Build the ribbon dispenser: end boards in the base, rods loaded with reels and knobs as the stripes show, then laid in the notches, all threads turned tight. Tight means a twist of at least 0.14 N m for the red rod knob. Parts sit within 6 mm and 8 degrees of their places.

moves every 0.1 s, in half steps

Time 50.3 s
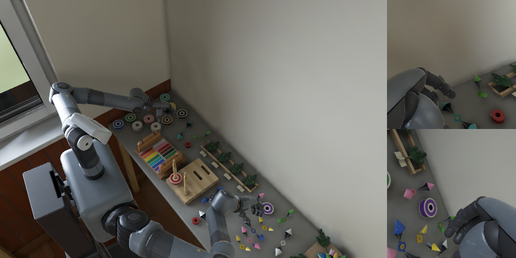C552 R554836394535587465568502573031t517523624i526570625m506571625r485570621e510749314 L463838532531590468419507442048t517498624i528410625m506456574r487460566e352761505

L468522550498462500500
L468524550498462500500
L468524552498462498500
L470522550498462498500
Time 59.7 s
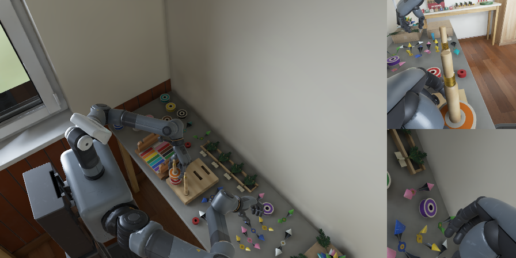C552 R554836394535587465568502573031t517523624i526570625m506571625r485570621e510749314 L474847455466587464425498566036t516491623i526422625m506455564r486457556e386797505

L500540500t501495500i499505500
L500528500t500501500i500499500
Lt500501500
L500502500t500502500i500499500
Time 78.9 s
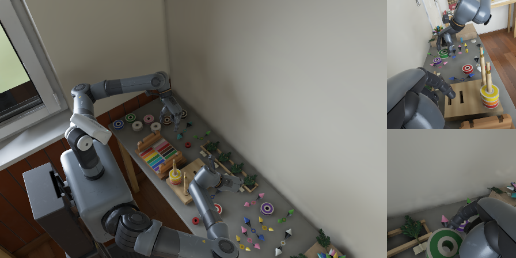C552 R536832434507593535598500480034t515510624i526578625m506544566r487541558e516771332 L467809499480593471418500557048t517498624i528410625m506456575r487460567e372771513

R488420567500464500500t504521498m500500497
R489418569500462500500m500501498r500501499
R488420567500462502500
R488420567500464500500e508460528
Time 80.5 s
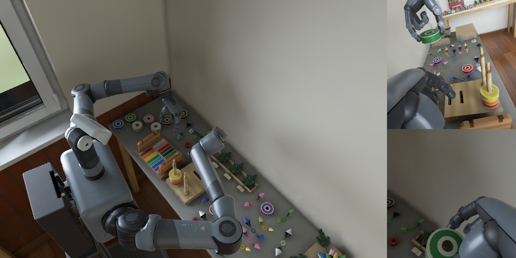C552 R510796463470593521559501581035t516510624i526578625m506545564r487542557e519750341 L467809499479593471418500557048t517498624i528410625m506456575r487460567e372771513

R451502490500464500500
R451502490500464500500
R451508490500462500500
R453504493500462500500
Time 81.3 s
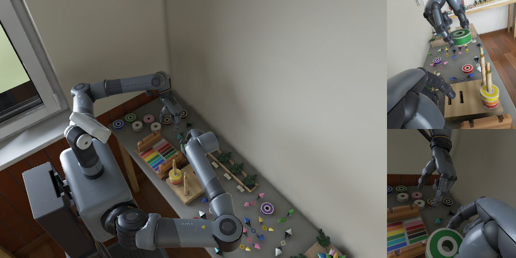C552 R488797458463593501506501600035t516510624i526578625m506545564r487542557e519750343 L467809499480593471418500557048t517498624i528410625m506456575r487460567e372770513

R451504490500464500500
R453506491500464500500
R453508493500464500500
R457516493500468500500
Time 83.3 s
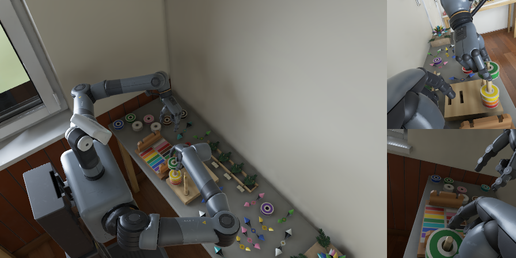C552 R473825455465593487468501595035t516510624i526578625m506545564r486543556e519765352 L467809500480593471418500557048t517498624i528410625m506456575r487460567e372771513

R500560500500500498500
R500566500e493528509
R500562500e493526509
R500556500500500500500t503516499i499485498e495520507
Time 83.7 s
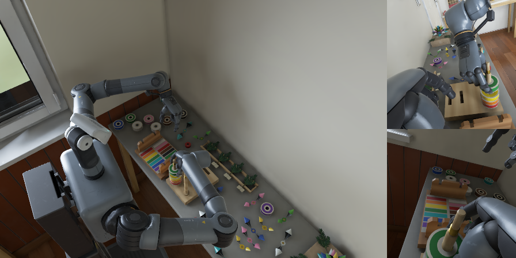C552 R473838456466593487468501595035t516510624i526578625m506545564r486543556e517771354 L467809500480593471418500557048t517498624i528410625m506456575r487460567e372771513

R498542498t501505500i500495500e495518505
R500524500t500499500i500501500
R500514500t500499500i500501500
Rt500498500i500501500
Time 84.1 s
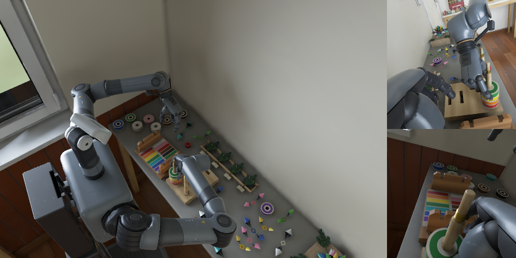C552 R473844456465593487468501595038t516508624i527580625m506545564r486543556e516774355 L467809500480593471418500557048t517498624i528410625m506456575r487460567e372771513

Rt500498500i500502500
Rt500495500i501507500m500499502r500499502
Rt500493500i501509500m500499505r500499505
Rt501496500m500500506r500499505
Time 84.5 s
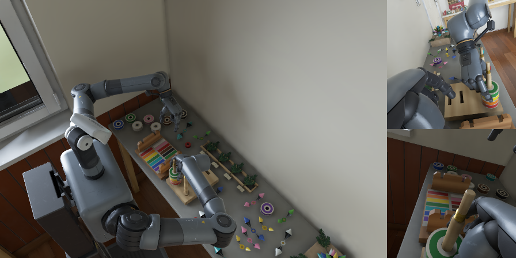C552 R473844456466593487468501595047t516503624i527588625m506544567r487542559e516774355 L467809500480593471418500557048t517498624i528410625m506456575r487460567e372771513

Rm500500506r500499505
Rm500500506r500499505 L502502500500498500500
Rm500499505r500499505 L510504503498490498500e497516495
L517510509496480497500e497534491
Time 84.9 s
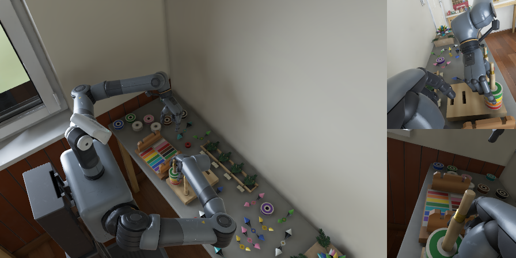C552 R473844456466593487468501595048t517502624i527590625m506544574r487541566e516774355 L469809500482593469415501552048t517498624i528410625m506456575r487460567e372772512

L524514514494470497500e496550485
L529518523493460495500e491562476
L529520535489450492500e489572468
L523522548485438492500e483584455
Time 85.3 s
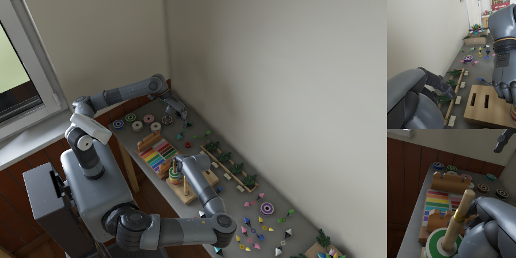C552 R473844456466593487468501595048t517502624i527590625m506543575r487541566e516774355 L476813506498591458402508521048t517498624i528410625m506456575r487460567e370785508

L512526565479428491500e477590440
L496532580475420490500e473588427
L471538595473414492500e470582417
L446544605473410494500e467574408
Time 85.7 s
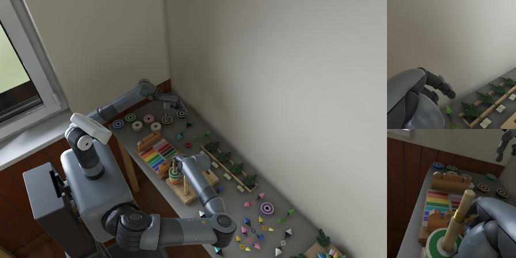C552 R473843456466593487468501595048t517502624i527590625m506543575r487541566e516774355 L474820524533580450410511459048t517498624i528410625m506456575r487460567e365804493

L419552607473410494500e468564402
L396556601475414494500e471554400
L379558589478420497500e474542403
L376556570482428499500e479530412
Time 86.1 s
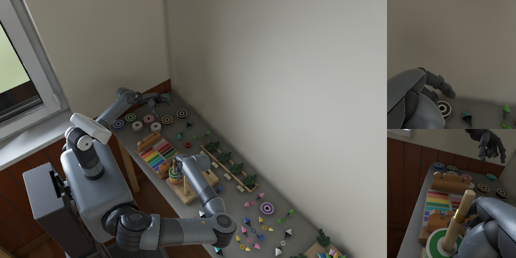C552 R472843456466593487468501595048t517502624i527590625m506543575r487541566e516774355 L452832546563570466452501412048t517498624i528410625m506456575r487460567e358816472

L385548553486440500500e485520425
L403538536490454498500
L432526522494468501500
L464514511496484501500
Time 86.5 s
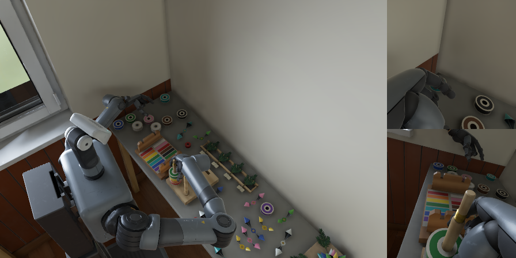C552 R472843456466593487468501595048t517502624i527590625m506544575r487541566e516774355 L434839554571568482481494402048t517498624i528410625m506456575r487460567e355819458

L490504502
hold
hold
hold
R500474500 L506506513501492504500
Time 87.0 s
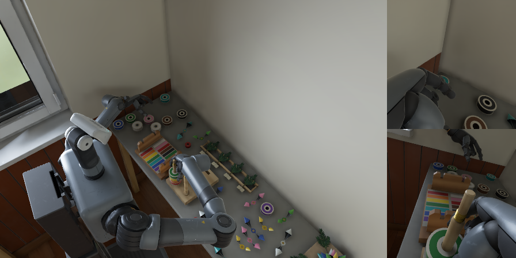C552 R473844456466593487468501595048t517502624i527590625m506543575r487541566e516774355 L433839554571568482482494402048t517498624i528410625m506456575r487460567e355819458

R500444500 L512512528501484506500
R502420500 L518518541499478508500
R502404500 L521522550498472510500
R502398500e509448491 L524526552500470512500
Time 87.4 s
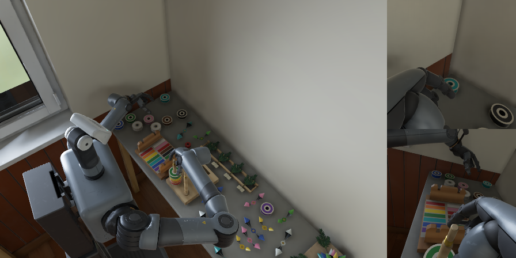C552 R473827456466593487468501595048t517502624i527590625m506544575r487541566e518767353 L437843563569572493498493400048t517498624i528410625m506456575r487460567e364823461

R506398501502504500500e507446491 L526526557500468512500
R519402507504510501500 L525526559500468512500
R536410514508516501500 L526526557500468514500
R552416520512524502500 L526526555500468514500
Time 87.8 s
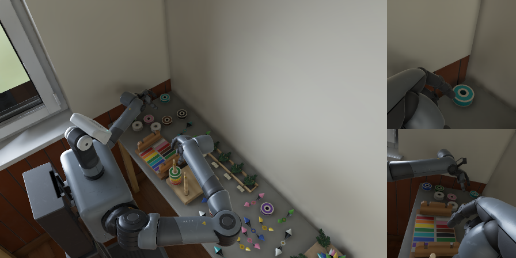C552 R476808457465593492473499596048t517502624i527590625m506543575r487541566e519756349 L441848575563577506519493402048t517498624i528410625m506456575r487460567e379825467

R561422523514530502500 L526526555500468512500
R565424524516532502500e500472476 L526526557500468512500
R567424526518532501500e498468473 L528526557500468512500
R567426526518532501500 L526524555500468512500
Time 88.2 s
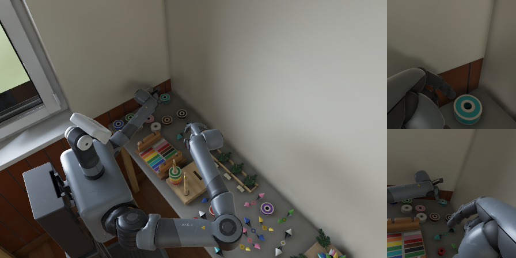C552 R492789463465593513499486599048t517502624i527590625m506544575r487541566e519750343 L448855589551583521544495411048t517498624i528410625m506456575r487460567e396823475

R565428526516532500500 L524524552500470512500
R563426524516532500500 L521518546500476510500
R562428520518532501500 L515514535501480508500
R562426505518532501500 L507508519
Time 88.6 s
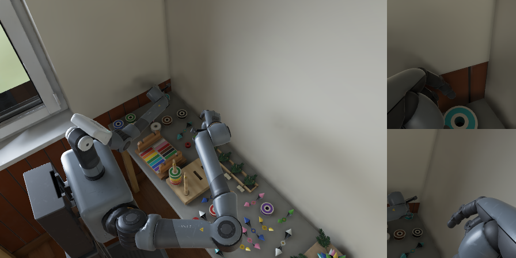C552 R506773469470590532523474594048t517502624i527590625m506544575r487541566e519746341 L452860599540587529561499420048t517498624i528410625m506456575r487460567e408817484

R563426487516532500500 L501502506502496502500
R560430467516532500500
R558432454516530500500 L500498498500500500500
R556436448514528500500e483482439
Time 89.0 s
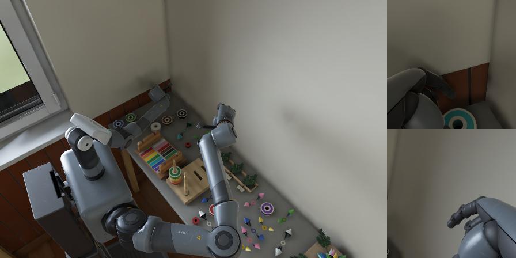C552 R520757464480585549545463582048t517502624i527590625m506544575r487541566e516743331 L452860600539587531562500422048t517498624i528410625m506456575r487460567e409816485

R554436450514528500500
R545448456512524500500
R533462467510518500500
R519478483
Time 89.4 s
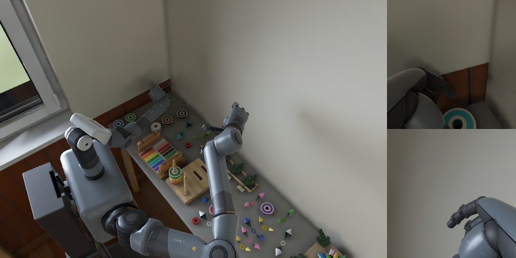C552 R530746455489580559557457570048t517502624i527590625m506544575r487541566e513740321 L452860600539587531562500421048t517498624i528410625m506456575r487460567e409815485

hold
hold
hold
L498508500
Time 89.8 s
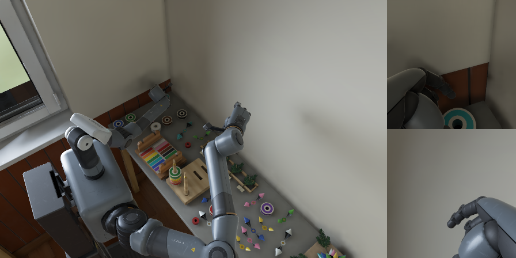C552 R532744454490579560559456568048t517502624i527590625m506544575r487541566e512740321 L452860600539587530562500422048t517498624i528410625m506456575r487460567e409815485

L498516498t500498500i500503500
L500522500t500496500i500505500
L502526500t500496500
L500524500t500496500i500505500
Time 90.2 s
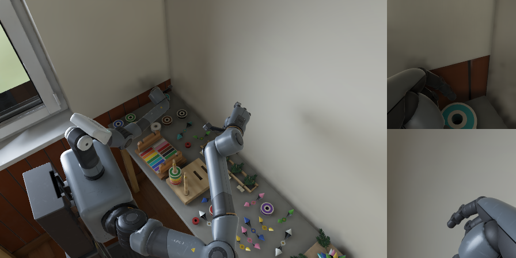C552 R531744454490579560559456568048t517502624i527590625m506544575r487541566e512740321 L452865600539587530562500422043t517495624i527414625m506456575r487460567e410815485

L500518500t500496500i500505500
L500510500i500505500
Lt500497500i500505500
Li500501500
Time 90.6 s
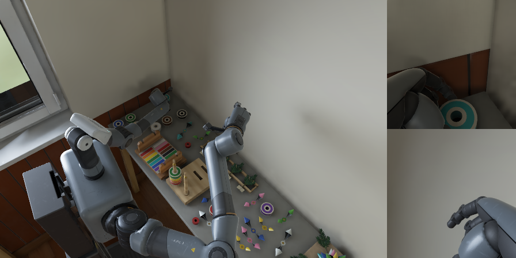C552 R531744454490579560559456568048t517502624i527590625m506544575r487541566e512740321 L452867600539587531562500422038t517492624i527419625m506456575r487460567e410814485

Lt500495500i500506499r500500499
Lt500487499i499513498m500500497r500500497
Lt501480499i499519497
L498498500t501481498m500500497r500500497
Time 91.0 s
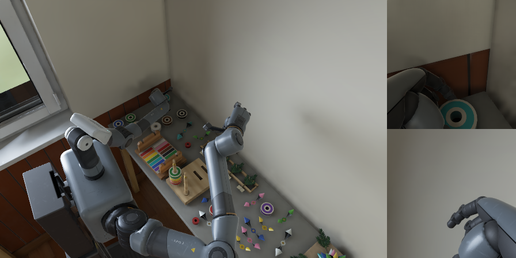C552 R531744454490579560559456568048t517502624i527590625m506544575r487541566e512740321 L452867600539587530562500422035t517491624i526421625m506456572r487460564e410814485

L498478500t501479498i498520497m500500497r500500497
L501452496500502500500m500500497r500500497
L506436487500510500500t503480498m500500497r500500497
L510434473500516500500m500500497r500500497
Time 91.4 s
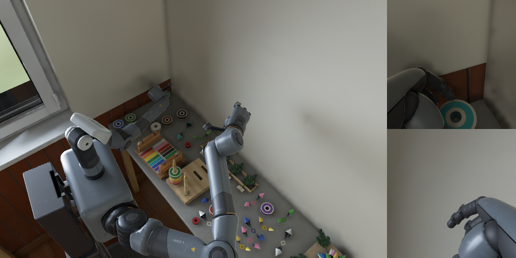C552 R532744454490579560559456568048t517502624i527590625m506544575r487541566e512740321 L453857598540587529558500419035t515490624i526421625m506456568r487460560e408816483

L512442461500524500500
L518452450500532500500m500500497r500499498
L519458444500536500500
L521462442500538500500e461518476
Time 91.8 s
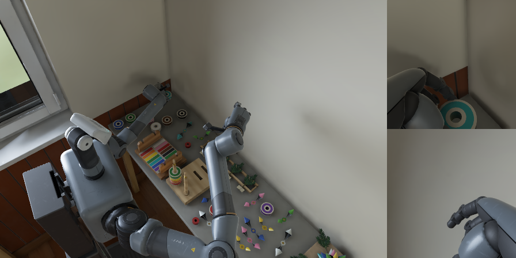C552 R531744454490579560559456568048t517502624i527590625m506544575r487541566e512740321 L456846586546587519537500407035t515490624i526421625m506456565r487459558e402821476

L521462442500538500500t504479498m500499498r500499499e460514482
L521462442500536500500e464510486
L523462443498538500500
L523460443498538500500
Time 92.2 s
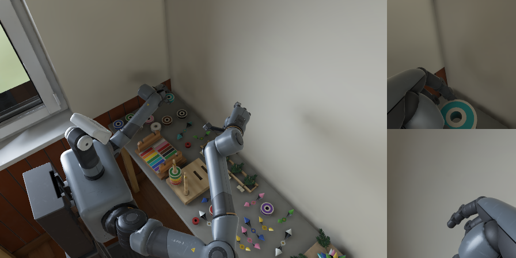C552 R531744454490579560559456568048t517502624i527590625m506544575r487541566e512740321 L461838573549587505510501400036t516490624i526421625m506455564r487458557e394824473

L521460442500538500500
L521462442500538500500
L523464443498538500500
L523464445498536500500
